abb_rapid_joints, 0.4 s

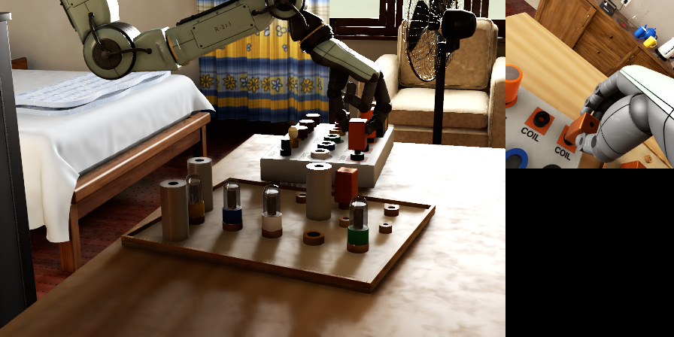R joints -10 16 95 -6 -74 9, 683 104 118, 2 0 -100, 100 1 2, 25, tips 19 35 148, 31 80 150, 9 80 150, -13 52 67. Torso joints 737. Camera 911 -1252 433, -29 91 -28, 95 30 -2
MoveAbsJ [-9.8,16.4,95.5,-5.8,-73.8,8.9], vmax, fine, tool0;
g_MoveTo 25.3;
Set_thumb [19.5,35.3,148.4];
Set_index [31.0,79.7,149.6];
Set_middle [8.8,79.8,149.7];
Set_ring [-13.5,52.2,67.0];
Set_torso [737.4];

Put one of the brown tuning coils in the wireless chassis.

MoveAbsJ [-9.8,16.2,95.2,-5.8,-73.5,8.9], vmax, fine, tool0;
g_MoveTo 10.3;
Set_thumb [25.5,77.3,130.4];
Set_index [28.0,57.7,142.6];
Set_middle [6.8,56.8,139.7];
Set_ring [-13.4,52.3,67.0];
